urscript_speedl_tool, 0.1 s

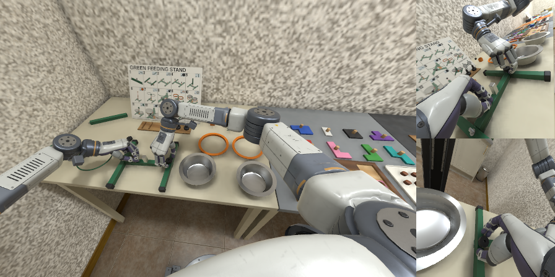R -169 510 363, 2 100 1, -49 2 -87, 35, tips 15 21 124, 24 71 125, 7 72 126, -9 40 66, -21 39 59. L -319 516 371, 41 91 -3, -69 29 -66, 0, tips 15 -44 123, 24 -50 125, 6 -50 123, -10 -43 56, -22 -42 51. Base. Head -20 46. Camera 1404, 0 72 69, 100 0 0

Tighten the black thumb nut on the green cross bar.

speedl(in_tool([0.002, -0.005, 0.004, -0.02, -0.02, -1.66]), a=5) # right
rq_move(185) # right
set_thumb([0.000, 0.000, 0.000]) # right
set_index([0.000, -0.012, 0.000]) # right
set_middle([0.000, -0.015, -0.009]) # right
set_ring([0.000, 0.000, 0.000]) # right
set_little([0.000, 0.000, 0.000]) # right
speedl(in_tool([0.000, 0.000, 0.000, 0.00, 0.00, 0.00]), a=5) # left
rq_move(254) # left
set_thumb([0.000, 0.000, 0.000]) # left
set_index([0.000, 0.000, 0.000]) # left
set_middle([0.000, 0.000, 0.000]) # left
set_ring([0.000, 0.000, 0.000]) # left
set_little([0.000, 0.000, 0.000]) # left
set_base([0.000, 0.000, 0.00])
set_head([0.00, 0.00])
